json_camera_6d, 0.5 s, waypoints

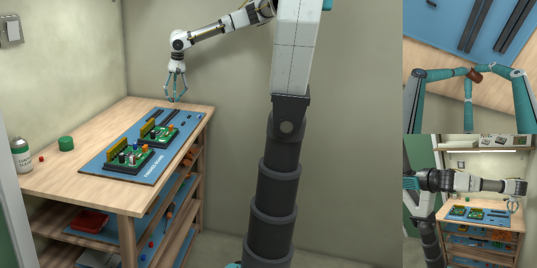R -132 -168 1570, -11 87 48, -92 -27 28, 15, tips 0 -12 197, 15 7 199, -13 4 198. Base. Camera 567, 3 -91 -42
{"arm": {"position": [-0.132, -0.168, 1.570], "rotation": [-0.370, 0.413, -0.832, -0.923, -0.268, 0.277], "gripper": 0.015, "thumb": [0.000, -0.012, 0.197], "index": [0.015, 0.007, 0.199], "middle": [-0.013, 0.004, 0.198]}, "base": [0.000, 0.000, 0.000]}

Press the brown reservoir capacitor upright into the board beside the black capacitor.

{"arm": {"position": [-0.189, -0.129, 1.487], "rotation": [0.375, 0.445, -0.813, -0.924, 0.109, -0.366], "gripper": 0.001, "thumb": [0.000, -0.008, 0.196], "index": [0.002, 0.001, 0.195], "middle": [-0.002, 0.003, 0.195]}, "base": [0.000, 0.000, 0.001]}
